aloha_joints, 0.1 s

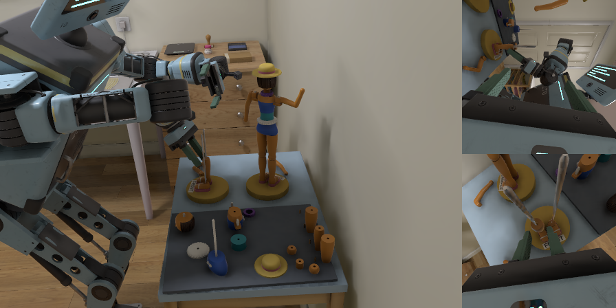R joints 125 -5 -111 110 62 -93 137, 425 36 106, 54 -18 -83, -32 -95 0, 31. L joints 53 61 -21 97 149 -81 -5, 442 271 243, -12 -99 -6, -22 -4 97, 110. Torso joints 351. Base. Camera 595 -1066 741, -6 87 -49, 100 4 -5
[0.931, 1.067, -0.374, 1.693, 2.604, -1.408, -0.095, 1.00, 2.181, -0.079, -1.945, 1.917, 1.078, -1.620, 2.395, 0.28, 0.351, 0.000, 0.000, 0.000]

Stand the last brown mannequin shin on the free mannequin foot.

[0.927, 1.064, -0.377, 1.689, 2.601, -1.409, -0.100, 1.00, 2.221, -0.097, -1.896, 1.958, 1.140, -1.665, 2.423, 0.28, 0.353, 0.000, 0.000, 0.000]
